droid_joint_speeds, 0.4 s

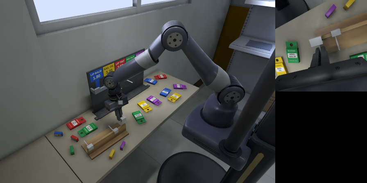R joints -38 55 71 8 62 -139, 441 334 90, -19 1 -98, 12 99 -1, 4. Torso joints 541. Base. Camera -53 747 737, 54 -60 -59, -73 -68 2

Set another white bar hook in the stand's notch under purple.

[0.28, -0.45, 0.38, -0.06, 0.05, 1.09, 1.00, 0.000, 0.000, 0.000, 0.000]
